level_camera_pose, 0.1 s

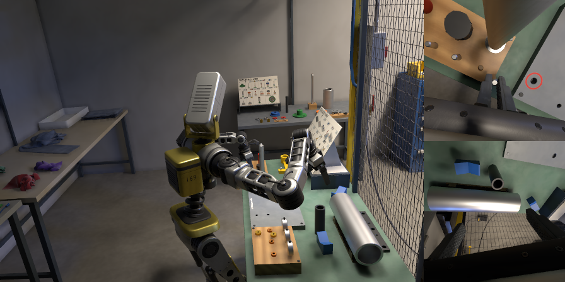R 376 677 1292, 36 91 18, -33 -6 94, 110. L 151 906 1901, 24 97 5, 19 1 -98, 11. Base. Camera 1775, -3 35 94, 100 10 0
R594669573536591518467494594110 L538727725524597505519501402011 B500500500

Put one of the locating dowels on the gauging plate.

L537726713524597504517500402000
